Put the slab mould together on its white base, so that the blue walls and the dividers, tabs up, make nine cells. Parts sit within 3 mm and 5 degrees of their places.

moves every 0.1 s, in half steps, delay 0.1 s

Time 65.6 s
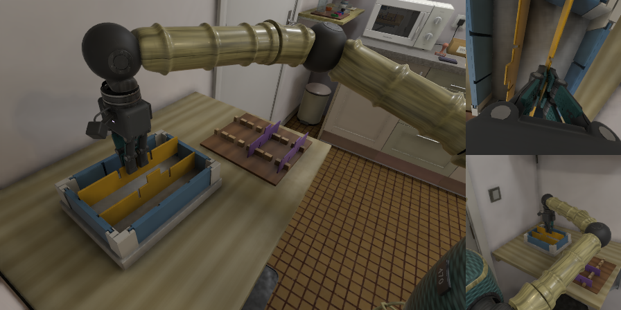C539 R455597353499600500419499559003e560543414

R500514500500500500510
R500508500
hold
hold
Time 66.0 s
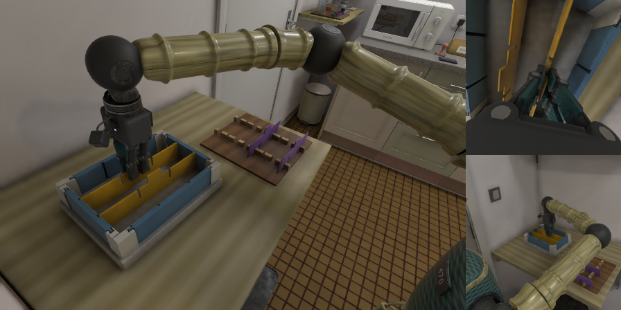C539 R455600354499600500419499559014e560544414

hold
hold
hold
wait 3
R501486498
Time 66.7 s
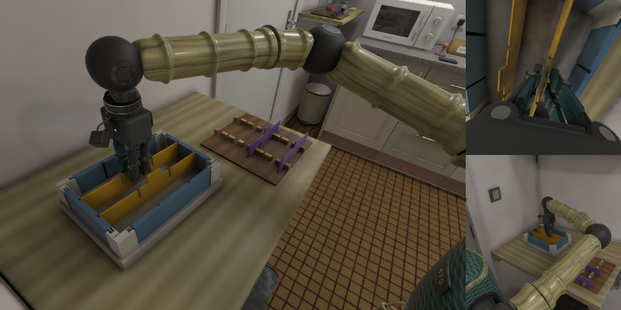C539 R455600354499600500419499559016e560544414

R501470498
R501446498e502476494
R503432502e503472495
R515438510e513474506
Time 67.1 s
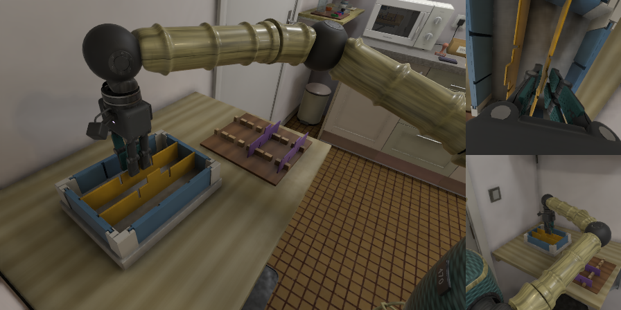C539 R455594353499600500419499559016e560541413

R530454520e525476519
R551476535e544488542
R571492548e561500560
R585500557e574504569
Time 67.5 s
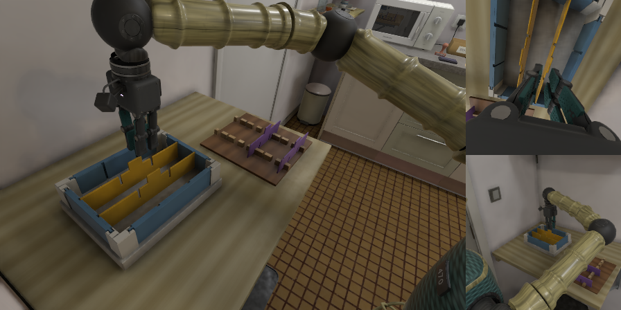C539 R462584358499600500419499559016e566536418

R590500560e582500567
R592500560e586502565
R592500560e589508562
R591500561e592506557
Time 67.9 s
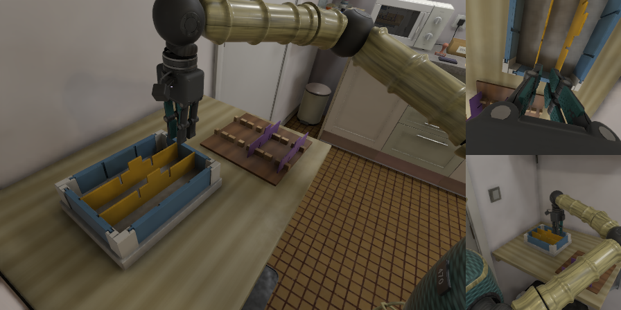C539 R481584371499600500419499559016e584537433

R591500561e592508552
R593498562499500497500e595512549
R593500562e598510544
R591500561e599514540
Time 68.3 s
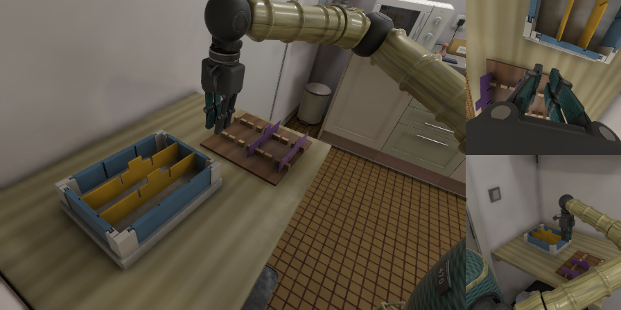C539 R501583384499600500419499559016e605539445

R592500560499498497500e599516535
R592508560e603516530
R588518559e605520527
R575532550e589528521
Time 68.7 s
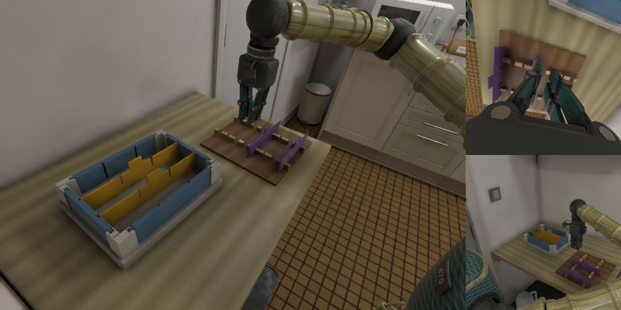C539 R522584398499600500419499558016e628542453

R558540539e569528515
R535536523e542522509
R515522510
R503510502
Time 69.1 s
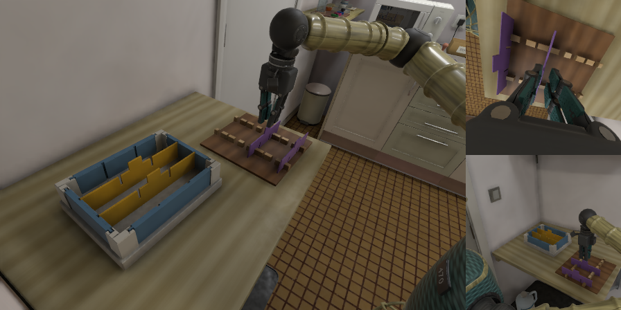C539 R535592407500600500419500558016e643547457

hold
hold
hold
R498512499
R498526499
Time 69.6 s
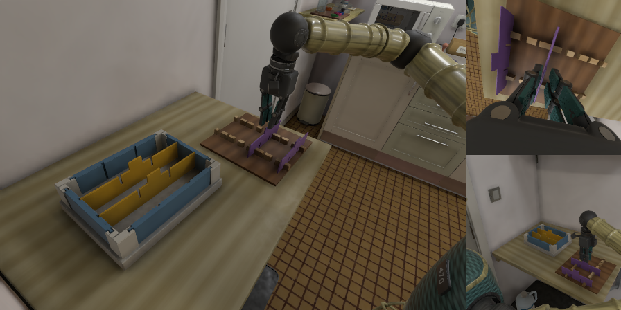C539 R535593407500600500419500558016e644548457

R497540501
R496546502
R497540501e501520503
R498528499e501518503
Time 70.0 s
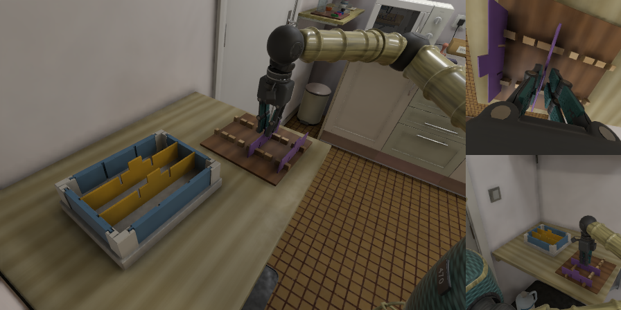C539 R535601408500600500419500558016e644550457

R500514500
R500502500
hold
R499498497500500500484
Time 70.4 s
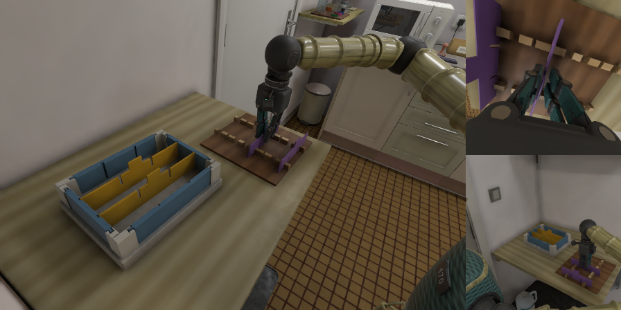C539 R535605408500600500419500558016e644553458

hold
hold
hold
R500500500
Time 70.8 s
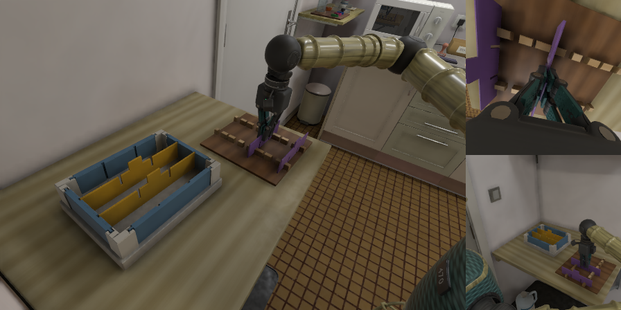C539 R535605408500600500419500558003e644553458

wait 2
R500488500
R500472500
R499452497
R499438497e499476497
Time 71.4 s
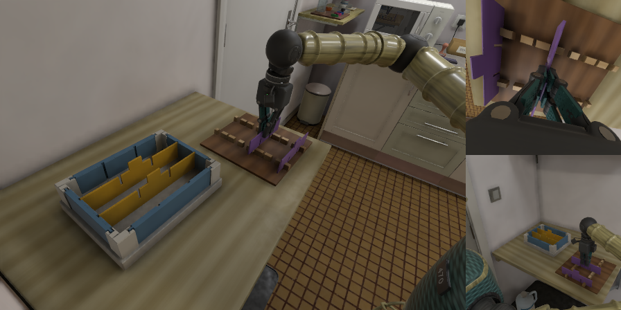C539 R535601408500600500419500558003e644551457

R499422497e498474496
R498416496500498500500e490470493
R489426491500494500500e483472493
R479446481500488500500
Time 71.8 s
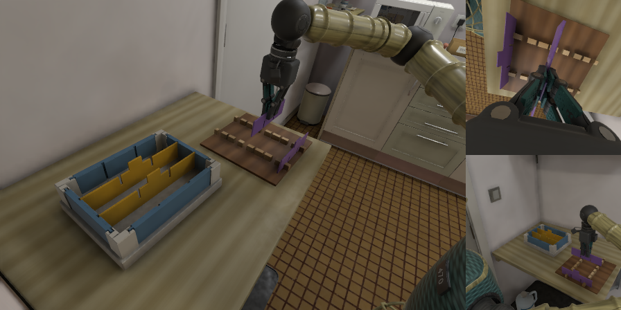C539 R534584407500600500418500558003e643545456

R464472471501480498500
R452490460501474498500
R442498449500470500500e428492485
R437500446499466502500e420500483
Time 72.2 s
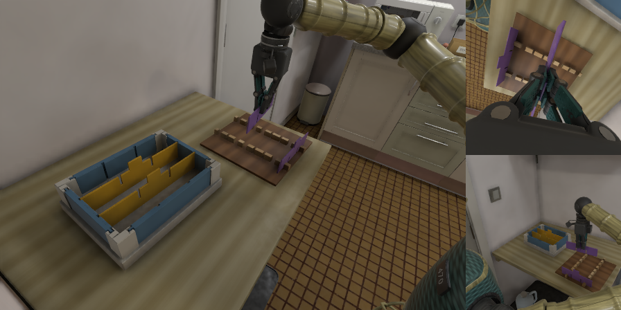C539 R525579400501600500410500543003e633540454

R436500445500464500500e420498480
R436500445500462500500e422494476
R437500443500462500500e426494474
R436500445499464502500e424498470
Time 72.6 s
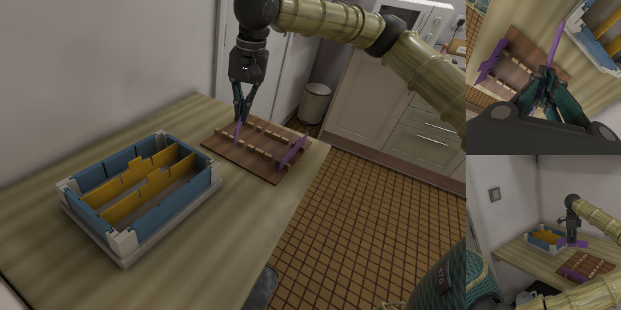C539 R511579388501600500401501516003e615539449

R435500447501464503500e423500468
R436500445502464501500e429496466
R437498443500464500500e426498463
R437498443499464502500e429498459
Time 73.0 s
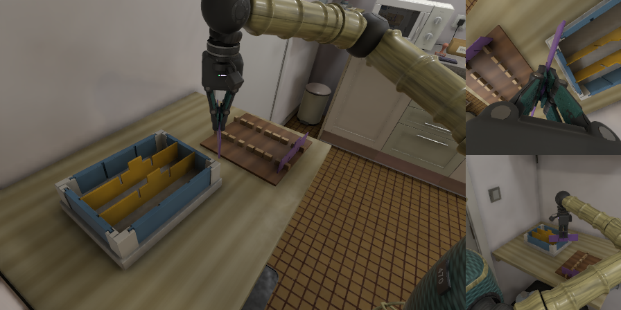C539 R497579376501600500401501489003e598539442

R436500445499464502500e431500459
R437500446500464500500e431504456
R436498445502464501500e433500453
R436500445501464503500e435498449
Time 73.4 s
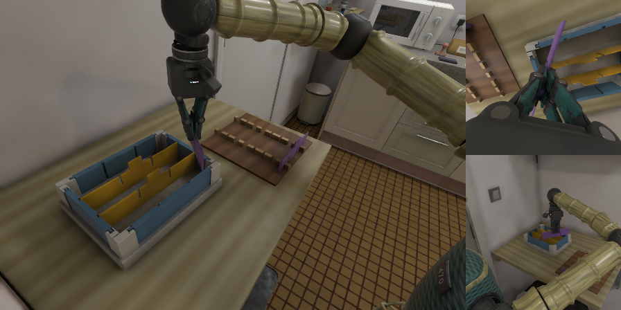C539 R483579364501600500408501462003e582539433

R436498445501464503500e436500448
R436500448500464500500e437504446
R435500447500464500500e440502443
R437500446501464503500e442502442
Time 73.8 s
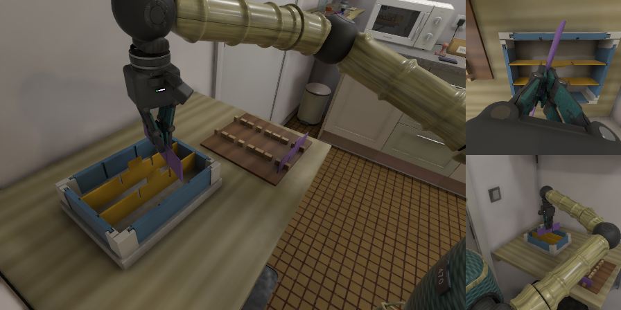C539 R469579352502600500422501437003e568539421

R446502452501468503500e451504448
R455504460501474503500e460506456
R466508472499482502500
R478510483500488500500
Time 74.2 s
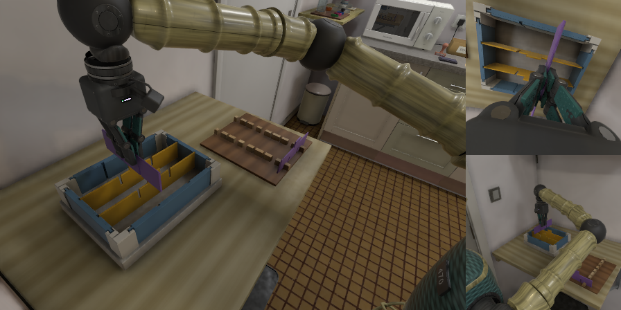C539 R457580342501600501438501422003e556540409

R491506492
hold
hold
hold
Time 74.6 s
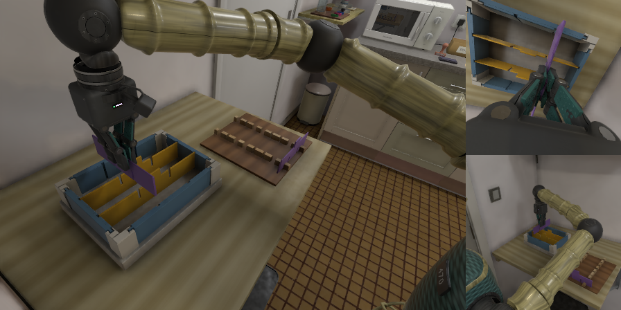C539 R455581340501600501441501419003e554540406

R500506500
R500514500
R500522500
R500526500
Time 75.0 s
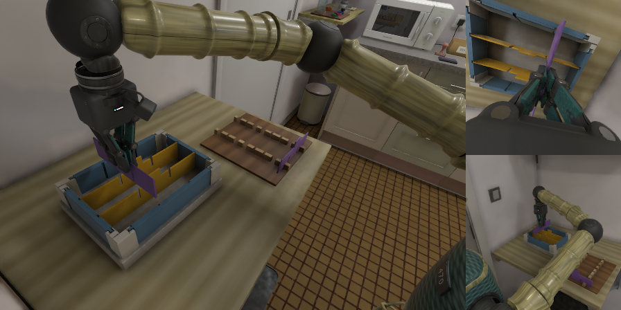C539 R455583341501600501441501419003e554541406

R500524500e499518504
R500518500
R500516500
R501512498
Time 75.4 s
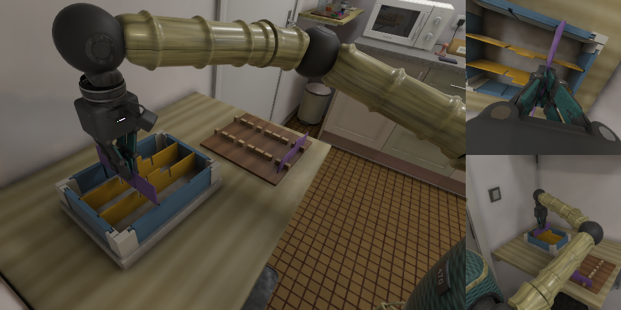C539 R455588341501600501441501419003e554544407

hold
hold
hold
R500506500
R500516500
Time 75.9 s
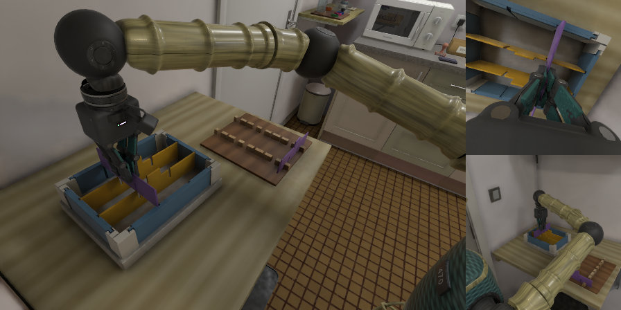C539 R455589341501600501441501419003e554544407

R500528500
R500534500e501520506
R500534500499500502500e500526507
R500532500
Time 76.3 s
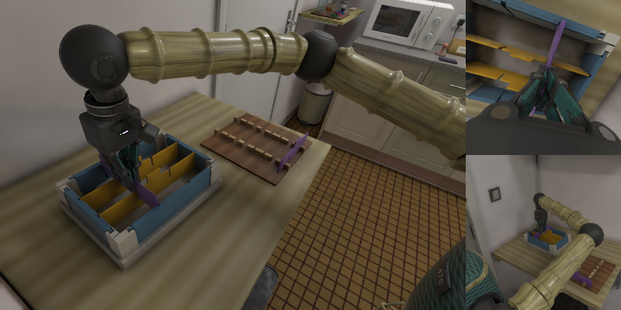C539 R455595341501600501441501419003e554547408

R500524500
R501516498500500500510
hold
hold
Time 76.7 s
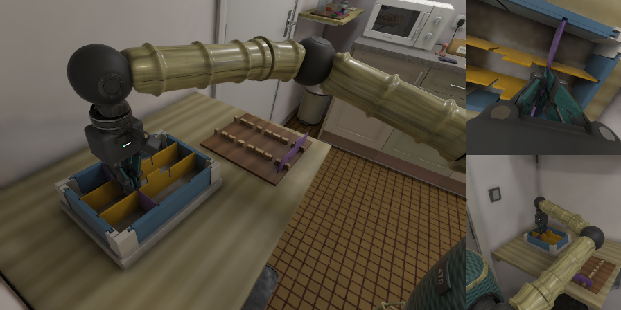C539 R455600341500600500441500419005e554550409

hold
hold
hold
hold
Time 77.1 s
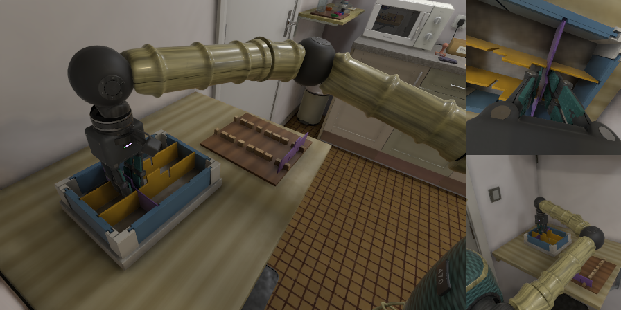C539 R455600341500600500441500419016e554550409

R500486500
R500470500
R500448500e499478494
R503434499e498472492
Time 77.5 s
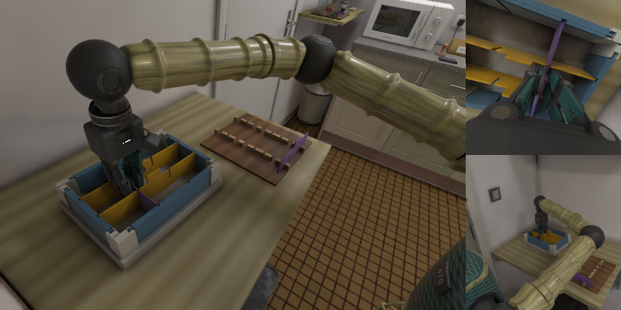C539 R455597341500600500441500419016e554548409

R511440505500504500500e509474504
R525452512500510500500
R545474526500520500500
R563492532500528500500e546492550
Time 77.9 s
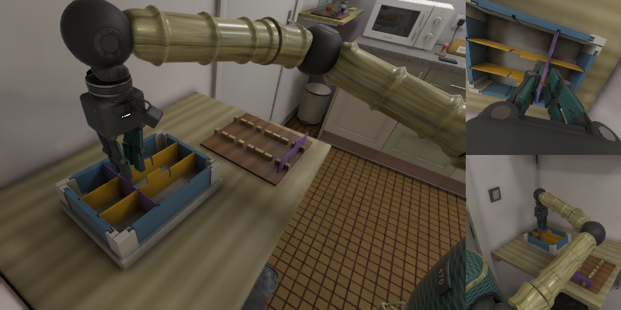C539 R458584342500600500438500422016e556543410

R574498540498534499500e556498560
R582500543498538499500e562498561
R585500545501538498500e570500564
R585500545501538498500e569498558
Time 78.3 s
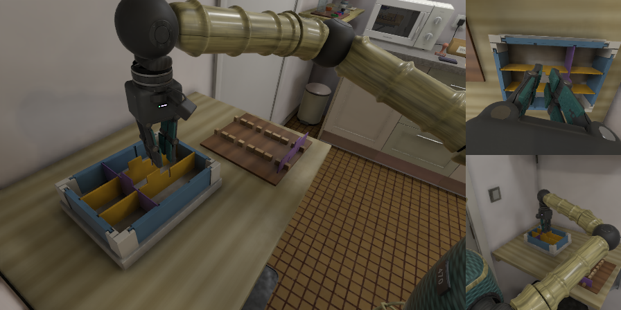C539 R473583350499600500421499439016e569541422

R584500544499538497500e573498556
R585502542498538499500e575498553
R585502542498538499500e578498550
R585500545499538497500e580498546
